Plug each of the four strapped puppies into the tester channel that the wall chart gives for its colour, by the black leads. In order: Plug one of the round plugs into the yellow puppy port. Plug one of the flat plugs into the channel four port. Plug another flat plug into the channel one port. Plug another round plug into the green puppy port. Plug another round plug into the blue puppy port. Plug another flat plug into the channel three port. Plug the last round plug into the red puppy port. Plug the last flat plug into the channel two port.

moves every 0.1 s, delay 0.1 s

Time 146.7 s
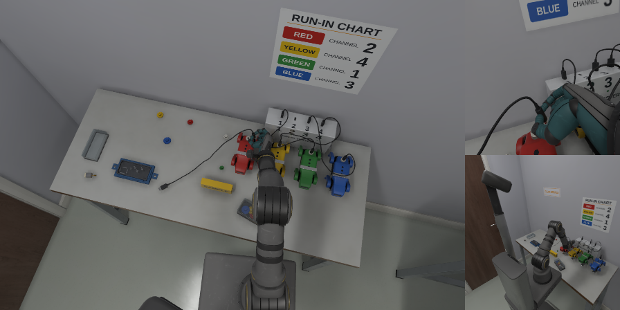C567 R517776383441552562570494571002t514528590i515547591m505538553e520689295

hold
R498500501501500503500
R495501501503500506500
R491502502505500510500
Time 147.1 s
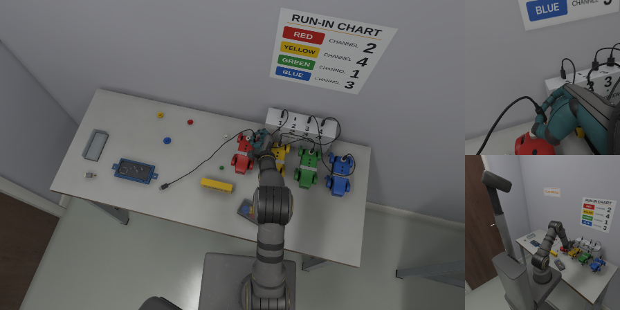C567 R517777383441551562570495571002t514528590i515547591m505538553e520689295

R489503503506500512500
R489503503506500512500
R491502503505500510500
R495501501503500507500
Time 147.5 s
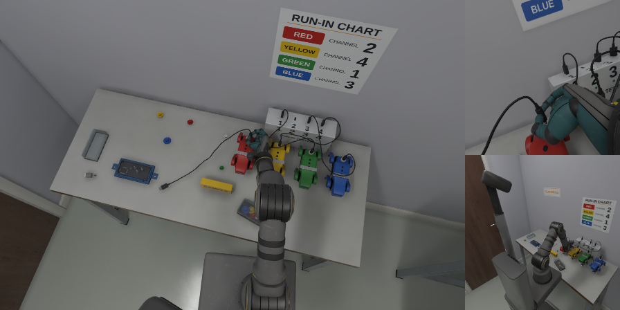C567 R513777384435540565570498571002t514528590i515547591m505538553e522693297

hold
hold
hold
R500501501
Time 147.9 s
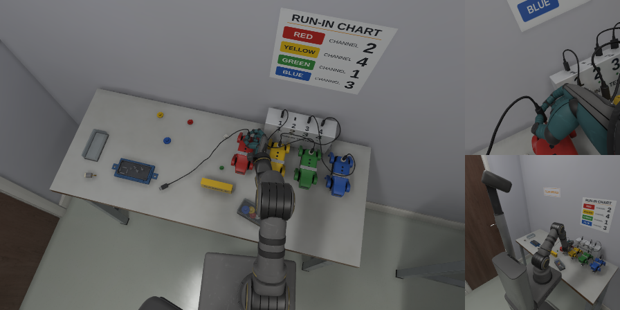C567 R512777384433534566570501571002t514528590i515547591m505538553e522694299

R500502501
R500503501
R500503500
R501504500
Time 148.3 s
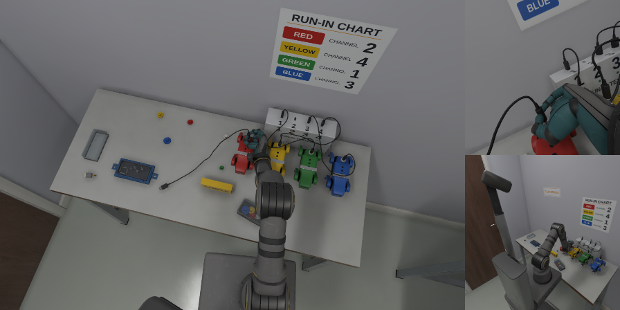C567 R511778385433534566570501571002t514528590i515547591m505538553e522695299

R501505500
R501505500
R501505500
R500504500
